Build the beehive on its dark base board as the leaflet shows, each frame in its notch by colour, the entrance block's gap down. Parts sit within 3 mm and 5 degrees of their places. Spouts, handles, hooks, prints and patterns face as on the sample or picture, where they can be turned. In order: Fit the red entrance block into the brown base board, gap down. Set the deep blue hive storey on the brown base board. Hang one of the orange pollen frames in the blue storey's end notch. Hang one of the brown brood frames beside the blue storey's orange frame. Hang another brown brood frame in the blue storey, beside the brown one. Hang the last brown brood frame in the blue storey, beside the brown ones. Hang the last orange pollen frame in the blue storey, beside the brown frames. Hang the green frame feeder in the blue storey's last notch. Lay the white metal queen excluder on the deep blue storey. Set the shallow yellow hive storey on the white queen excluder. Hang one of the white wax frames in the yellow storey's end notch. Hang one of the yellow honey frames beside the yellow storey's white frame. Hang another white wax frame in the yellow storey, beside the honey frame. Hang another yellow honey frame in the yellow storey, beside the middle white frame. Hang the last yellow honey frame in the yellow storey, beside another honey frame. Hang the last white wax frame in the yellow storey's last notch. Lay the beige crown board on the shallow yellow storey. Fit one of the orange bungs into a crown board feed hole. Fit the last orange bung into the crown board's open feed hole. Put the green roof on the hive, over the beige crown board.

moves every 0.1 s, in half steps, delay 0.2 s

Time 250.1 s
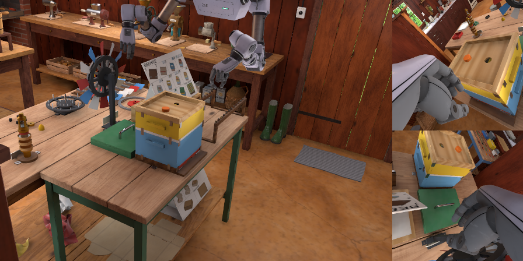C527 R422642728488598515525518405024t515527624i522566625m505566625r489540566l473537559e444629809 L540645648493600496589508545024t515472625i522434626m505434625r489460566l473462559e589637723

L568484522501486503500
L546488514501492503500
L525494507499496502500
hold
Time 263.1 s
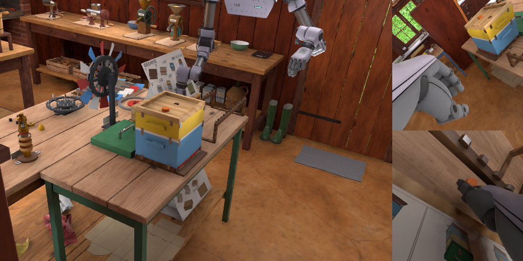C527 R485720744440578518562560449028t555604574i530640601m505654602r480645597l456622585e527641813 L635640698493599492565510575024t515473625i522434626m505434625r489460566l473462559e688624787

R481462523501500504500
R480446533499500497500
R484432526499500496500
R493420514
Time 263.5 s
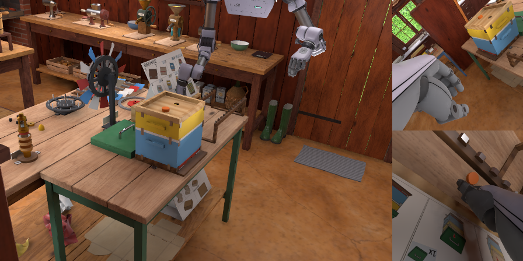C527 R482714745434572521557566452028t555604574i530640601m505654602r480645597l456622585e528641815 L636640697493599492565510575024t515473625i522434626m505434625r489460566l473462559e688624787

R496412505
R500418500
R500432500
R500458500
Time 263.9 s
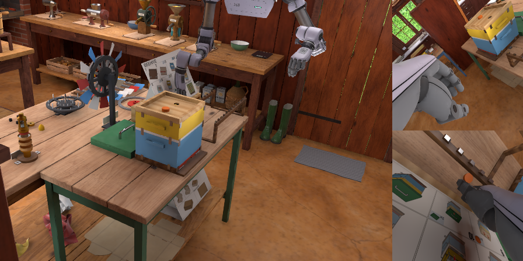C527 R479697749435574520559565451028t555604574i530640601m505654602r480645597l456622585e525641821 L635640698493599492565510575024t515473625i522434626m505434625r489460566l473462559e688624787

R500484500i500499500
R500496500500500500500i500503496
R500500500
hold
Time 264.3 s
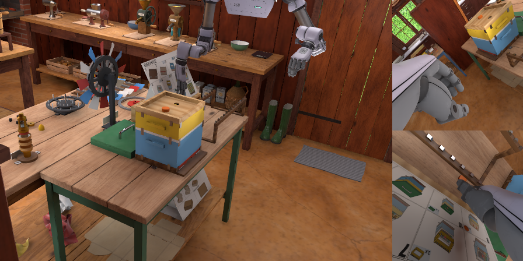C527 R479687749435574521559565451028t555604574i530640602m505654602r480645597l456622585e525641821 L635640698493599492565510575024t515473625i522434626m505434625r489460566l473462559e688624787

R501486498 L497510508501496503500t500503500i500497500m500497500
R501460498 L493530521504492506500t500506500i501494500m500494500
R498432499498502499500 L488550534509486512500t500509500i501491500m500491500
R499408497497504497500i500499500 L483570547514480515500t500509500i501492500m500492500
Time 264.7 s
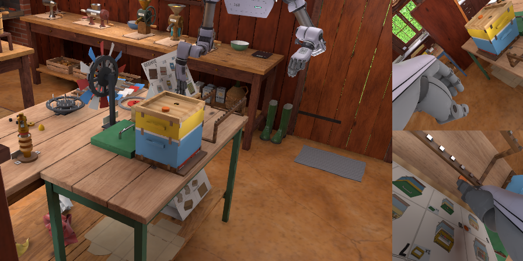C527 R480686749436574520559565451028t555604574i530640601m505654602r480645597l456622585e525641821 L635641698493599493564510576025t515473625i522433626m505433625r489460566l473462559e687624788

R503398492494508492500i500503496 L479580554513476517500
R505396485490514486500 L478582556513476517500t500503500
R505408481487518483500 L480584555513476517500
R506426477485522478500 L481588553514478515500
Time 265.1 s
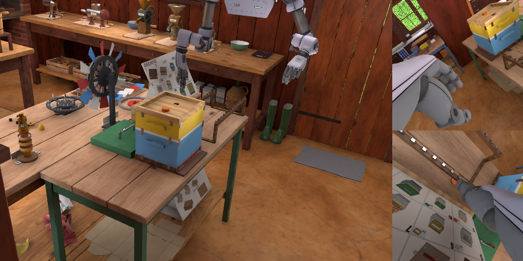C527 R480667748438576520559561448027t555604574i530639603m505654602r480645597l456622585e521641818 L631655708483598499552510585045t515483625i523423626m505424626r489460566l473462559e680630802

R508446477482524474500i500499500 L482592549512480515500
R508458477481524476500i500503496 L486596540510484512500
R508464477481522476500 L490594528507488509500
R507462475481522476500 L494594517504492506500
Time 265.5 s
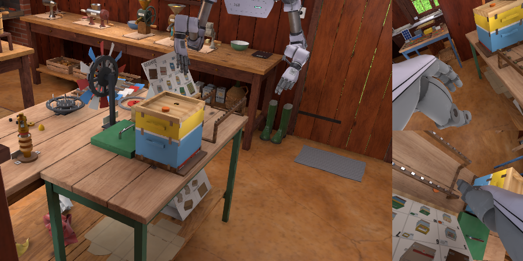C527 R482651744454587518558545432028t555604574i530640601m505654602r480645597l456622585e508638814 L627674719470595505536507593046t515484625i523423626m505423626r489460566l473462559e668633819

R507462479481524476500 L496584511
R510464478482524474500 L499562504500498500500
R510464478480522474500i500499500 L499540502
R508464477479522475500i500503496 L500516500
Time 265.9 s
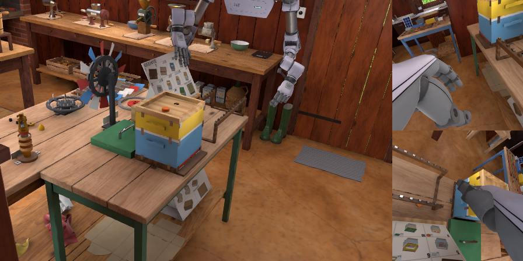C527 R484643739472595511551525418028t555604574i530641601m505654602r480645597l456622585e492633819 L625694724465593507530504595046t515484625i523423626m505423626r489460566l473462559e660634823

R510466478479522475500
R507468479481522476500
R506472483484520479500
R505478487486514485500i500499500
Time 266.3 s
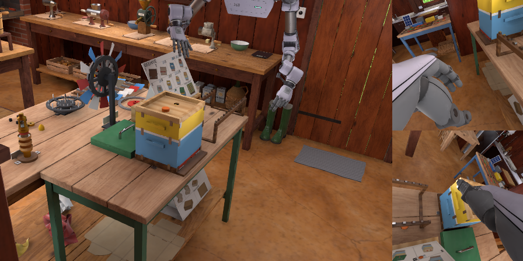C527 R487635733491600500539504408028t555604574i530640601m505654602r480645597l456622585e477624826 L625699724465593506529504596046t515484625i523423626m505423626r489460566l473462559e658635822

R503486491491508490500i500503497
R501494496
hold
Ri500500499
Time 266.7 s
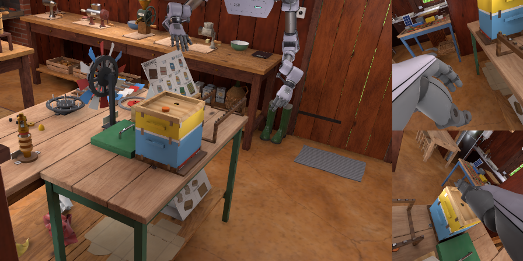C527 R489630730502600491528491405028t555604574i530639602m505654602r480645597l456622585e470617831 L625699724465593506529504596046t515484625i523423626m505423626r489460566l473462559e658635822

Ri500500499
Ri500500499 B501497497
Ri500503496 B504490487
B508481473
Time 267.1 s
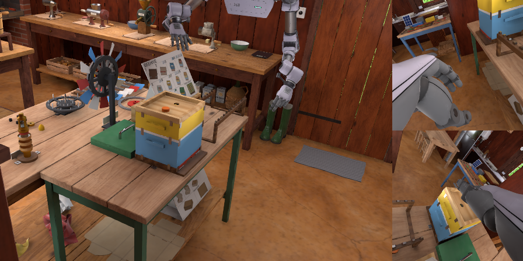C527 R489630730503600490528490405028t555604574i530640601m505654602r480645597l456622585e470617831 L625699724465594506529504596046t515484625i523423626m505423626r489460566l473462559e658635822

B511471458
B514462447
B516454438
B517450432
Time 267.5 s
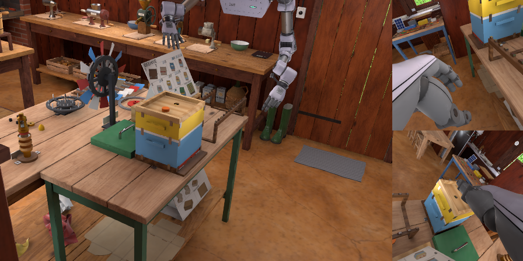C527 R475630736502599490521490403028t555604574i530640601m505654602r480645597l456622585e463618839 L610699720466594509536504593046t515484625i523423626m505423626r489460566l473462559e650635815

B517449429
B518448427
B517449430
B516454438
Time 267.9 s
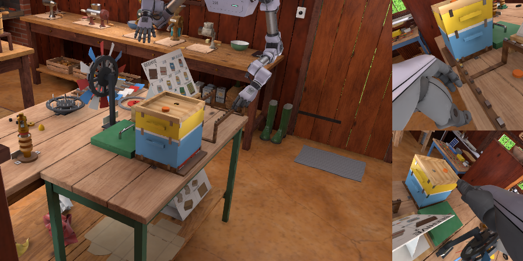C527 R438630758500599490501490401028t555604574i530640601m505654602r480645597l456622585e447617861 L567699716468594516554504584046t515484625i523423626m505423626r489460566l473462559e626635800

B514460445
B511468455
B508478468
B504489483
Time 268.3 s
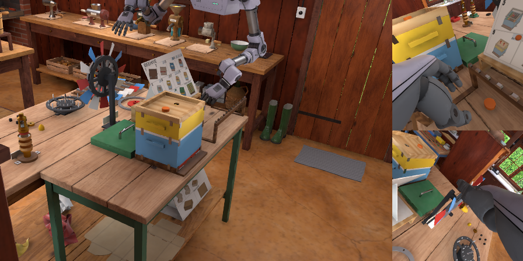C527 R407630787498599490481490402028t555604574i530640601m505654602r480645597l456622585e436617886 L525699720472594522570504571046t515484625i523423626m505423626r489460566l473462559e599635791

hold
hold
Ri500499500
Ri500503496 L498500499
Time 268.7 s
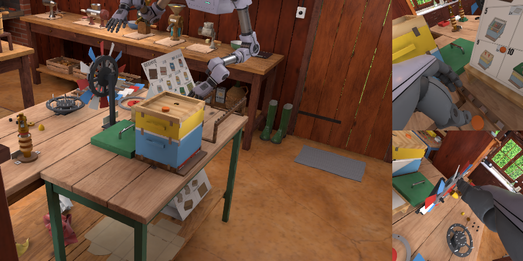C527 R399630797497599490475490404028t555604574i530640601m505654602r480645597l456622585e434617894 L512699723474594523574504567046t515484625i523423626m505423626r489460566l473462559e591635789

hold
hold
L500520500
L500540500
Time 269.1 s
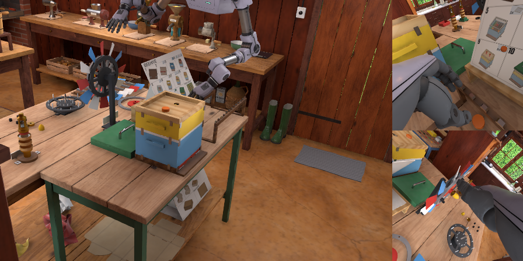C527 R399630797497600490475490404028t555604574i530640601m505654602r480645597l456622585e435618894 L513699722473594523574504567046t515484625i523423626m505423626r489460566l473462559e591635789

L499546502
Ri500499500 L499546502
Ri500503496 L501550503
L501550503
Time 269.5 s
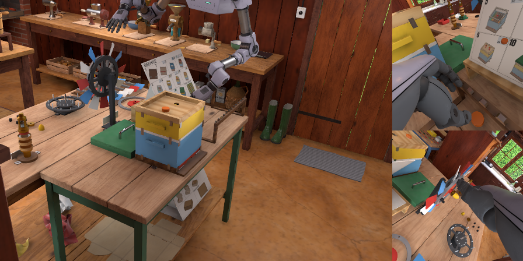C527 R399630797497600490475490404028t555604574i530640601m505654602r480645597l456622585e435618894 L513706723473593523574504567046t515484625i523423626m505423626r489460566l473462559e589636788

L501556504
L498550499
Ri500499500 L500548500
Ri500503496 L501548503i500499500
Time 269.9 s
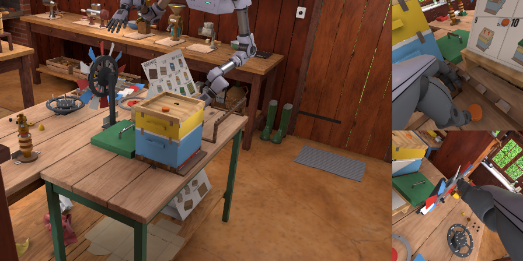C527 R399630797497600490475490404028t555604574i530640601m505654602r480645597l456622585e435618894 L513717723473593524574504567046t515484625i523423626m505423626r489460566l473462559e585637787

L497546503
L494542504
L490536509
L490530511
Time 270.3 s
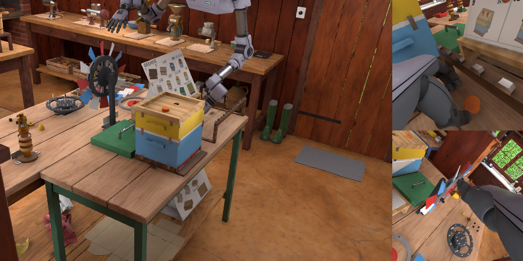C527 R399630797497600490475490404028t555604574i530640601m505654602r480645597l456622585e435618894 L513728723473593523574504567047t515484625i523423626m505423626r489460566l473462559e581639783

Ri500499500 L487526512
Ri500503496 L488524510t500498500i500502500m500502500
L492516506t500494500i499506500m500506500
L497506501t500491500i499509500m500509500
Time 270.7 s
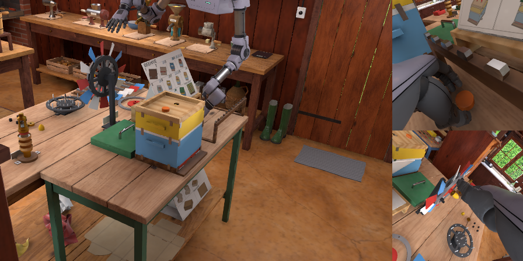C527 R399630797497600490475490404028t555604574i530640601m505654602r480645597l456622585e435618894 L510735726473593523574504567047t515484625i523422626m505423626r489460566l473462559e576640782

Lt500489500i499510500m500510500
Ri500499500 Lt500489500i499510500m500511500
Ri500503496 Lt501496499i500503499m500502499
Lt502485496i500506498m500505497r500500498l500500498
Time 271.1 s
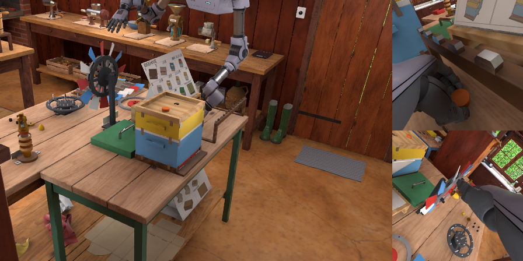C527 R399630797497600490475490404028t555604574i530641600m505654602r480645597l456622585e435618894 L509737726473594523574504567032t515477625i522430626m505431626r489460566l473462559e574640781

Lt503475492i499510496m500509495r500500497
Lt503473491i499512496m500511495r500500497l500500497
Ri500499500 Lt502473491i499515496m500514495r500500497
Lr500500497l500500498
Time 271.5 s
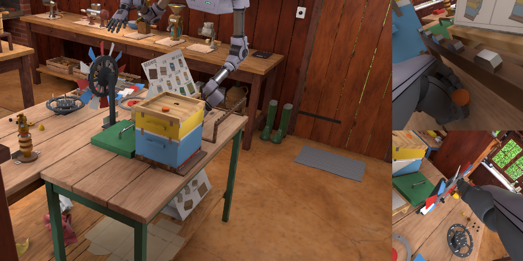C527 R399630797497600490475490404028t555604574i530641601m505654602r480645597l456622585e435618894 L509737726473594523574504567029t515475625i522431626m505432625r489460564l473462558e574640781

Ri500503496 L501498498t502474492r500500497l500500498
L506488494r500499497l500500498
L512476490
L515468488t504474491r500499498l500499498
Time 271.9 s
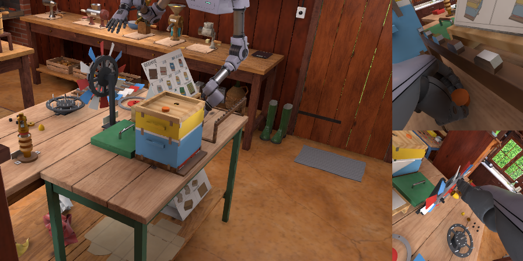C527 R399630797497600490475490404027t555604574i530638603m505654602r480645597l456622585e435618894 L509737726473593523574504567029t514475624i522432625m505432625r489460560l473462555e574640781

L515464486
L515468486r500499498l500499498
L512474490
L506486494
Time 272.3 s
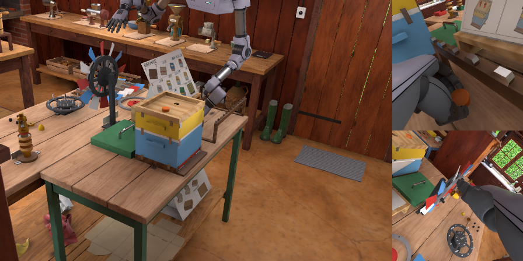C527 R399630797497600490475490404028t555604574i530640601m505654602r480645597l456622585e435617894 L512731724473594523574504567029t514475624i522432625m505432625r488459558l473461553e579639783

Lr500499499l500499499
hold
hold
L500474500
